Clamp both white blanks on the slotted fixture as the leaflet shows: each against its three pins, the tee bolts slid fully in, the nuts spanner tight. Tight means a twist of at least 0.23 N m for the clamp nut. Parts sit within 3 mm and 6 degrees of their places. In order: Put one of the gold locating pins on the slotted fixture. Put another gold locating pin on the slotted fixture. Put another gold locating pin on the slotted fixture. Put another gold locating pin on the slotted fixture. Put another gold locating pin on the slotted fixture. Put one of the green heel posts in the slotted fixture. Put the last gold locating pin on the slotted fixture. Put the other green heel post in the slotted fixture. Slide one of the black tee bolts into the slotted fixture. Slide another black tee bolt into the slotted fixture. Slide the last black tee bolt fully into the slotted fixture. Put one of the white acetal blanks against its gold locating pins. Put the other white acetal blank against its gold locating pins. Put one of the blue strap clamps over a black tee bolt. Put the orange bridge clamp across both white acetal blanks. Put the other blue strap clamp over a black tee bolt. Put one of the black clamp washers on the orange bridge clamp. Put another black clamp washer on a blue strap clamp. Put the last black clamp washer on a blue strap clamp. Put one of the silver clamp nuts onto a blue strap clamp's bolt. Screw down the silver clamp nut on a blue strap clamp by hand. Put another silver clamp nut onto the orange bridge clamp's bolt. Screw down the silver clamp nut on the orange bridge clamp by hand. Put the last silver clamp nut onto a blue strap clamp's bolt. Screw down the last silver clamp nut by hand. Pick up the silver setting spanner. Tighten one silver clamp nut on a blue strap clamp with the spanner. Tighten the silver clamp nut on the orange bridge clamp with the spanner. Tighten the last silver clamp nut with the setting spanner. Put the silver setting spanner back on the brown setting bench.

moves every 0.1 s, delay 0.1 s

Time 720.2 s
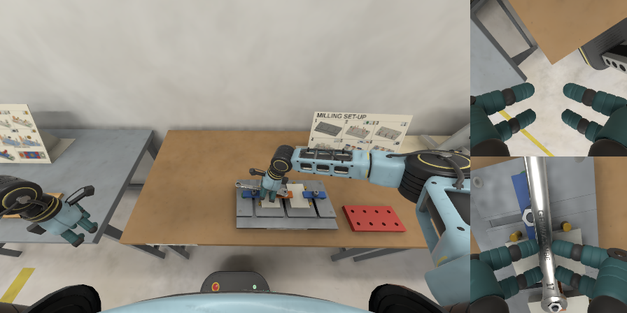C549 R533649330488599501521502598010t519484609i519510607m481514608r481486607e598564292 L389625287500600500582501442029t519523609i519477609m481477609r481523609e377549215 E500550

R501499498500491500500
R501499491500482500500
R499500490500482500500
R498500491i500483484r500519483
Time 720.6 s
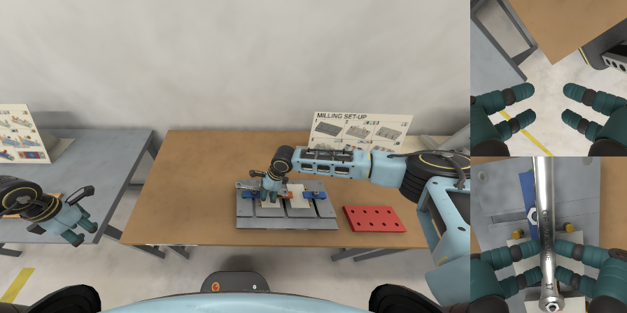C550 R533649328488599500511502599010t519486608i519513608m481514608r481486608e599564291 L389625287500600500582500442029t519523609i519477609m481477609r481523609e377549214 E500550

R495499493t500513490i500482483
R492496494
R490494495
R489492496
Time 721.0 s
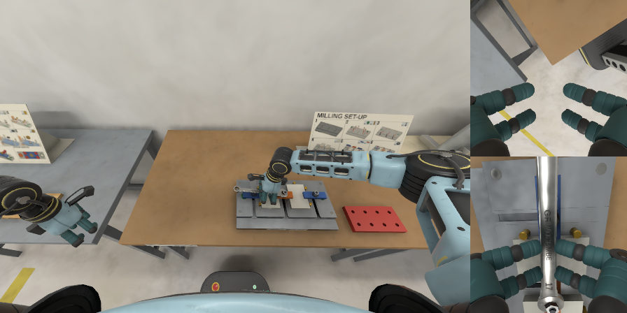C550 R531649326488599499504502600010t519487608i519513608m481514608r481486608e599564291 L389625287500600500582500442029t519523609i519477609m481477609r481523609e377548214 E500550

R492490497
R496488498500498500500
R504483498501491499500
R512480497501482499500
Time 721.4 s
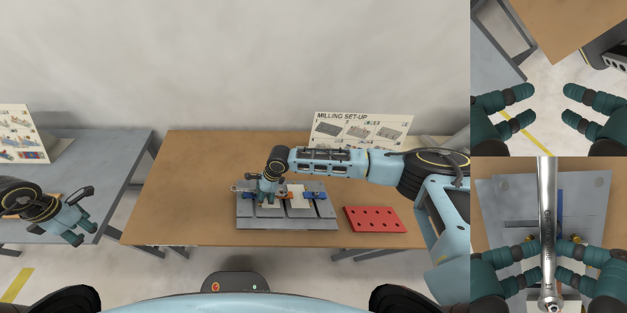C550 R528646325488599499503502600010t519487608i519513608m481514608r481486608e598563292 L389625286500600500582500442029t519523609i519477609m481477609r481523609e377548214 E500550

R524480496502472498500e515484492
R535483495503464497500e522484486
R545488493503458497500e526486481
R551492492503454497500e528488477
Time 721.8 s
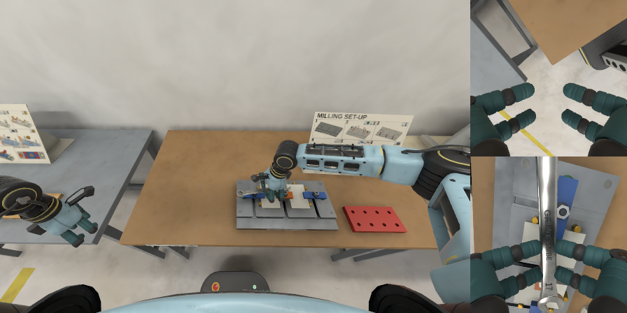C550 R535640324491600498474499596010t519487608i519513608m481514608r481486608e602559290 L389626286500600500582500442029t519523609i519477609m481477609r481523609e377548214 E500550

R554496492503452497500e527491475
R555498492502451496500e527491473
R556499492501451496500e525494472
R556499492501451496500e523492472
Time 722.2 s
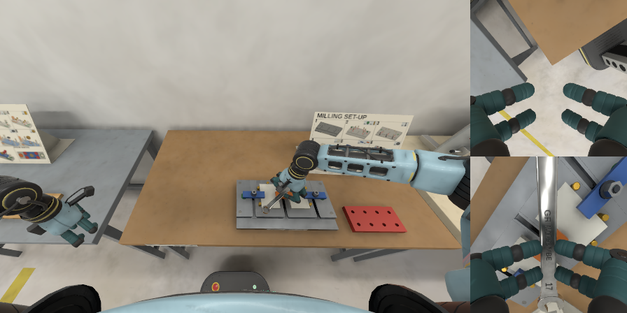C550 R549639323495600498434498576010t519487608i519513608m481514608r481486608e611556282 L389625287500600500582500442029t519523609i519477609m481477609r481523609e377548214 E500550

R556500492500451496500
R555500492500451496500
R555500492499451496500
R555499492499451496500
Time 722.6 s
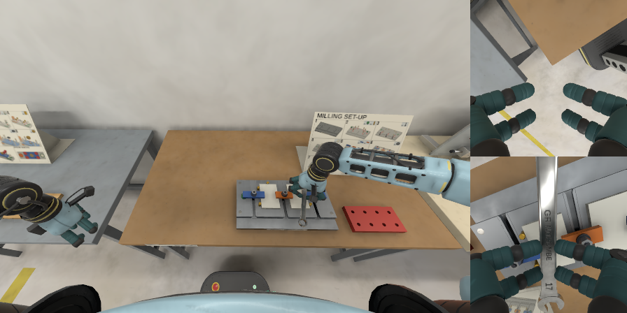C550 R566639321499600498405500532010t519487608i519513608m481514608r481486608e618554273 L389626287500600500582500442029t519523609i519477609m481477609r481523609e377548214 E500550

R555499492498451496500
R555500492498452496500
R555500492497452496500
R554501492496452497500t500512491i500481482m500481481
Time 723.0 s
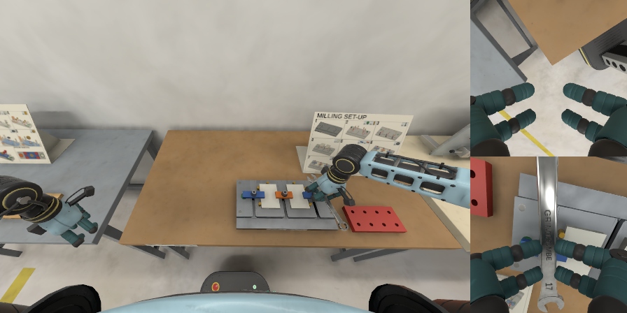C550 R585639318505600498404504474010t519487608i519513608m481514608r481486608e623553263 L389626287500600500582500442029t519523609i519477609m481477609r481523609e377548214 E500550

R553503492496452497500
R551507492495453497500
R543513493496457497500
R533518495496463497500
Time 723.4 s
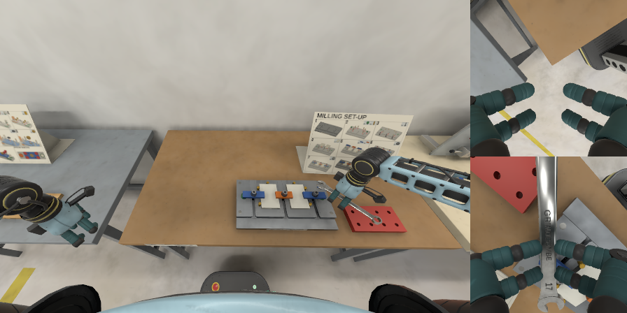C550 R602640316509600497429504430010t519487608i519513608m481514608r481486608e626554255 L389625287500600500582500442029t519523609i519477609m481477609r481523609e376548214 E500550

R520520497498475498500
R510519498
R504516498
R501512498
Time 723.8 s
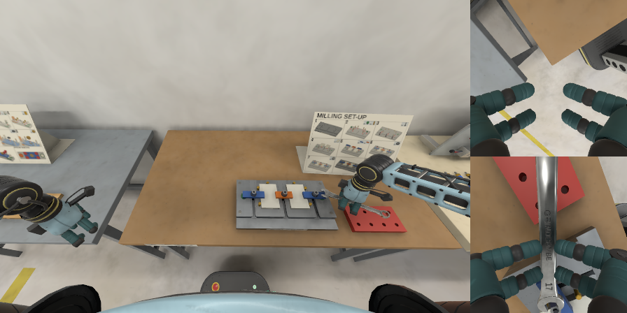C550 R608646315512599497450503413010t519487608i519513608m481514608r481486608e626555254 L389625287500600500582501442029t519523609i519477609m481477609r481523609e376549214 E500550

R500507498500500499500
hold
hold
hold
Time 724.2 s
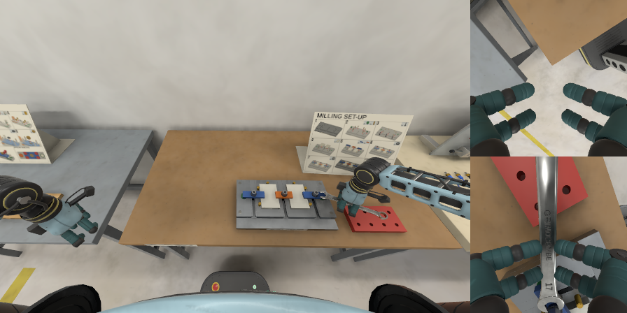C550 R609649315512599497451503413010t519487608i519513608m481514608r481486608e625555255 L389625287500600500582501442029t519523609i519477609m481477609r481523609e376548214 E500550

hold
R496499501e499497505
R493499503501500501500
R492499502
R493500498501502501500
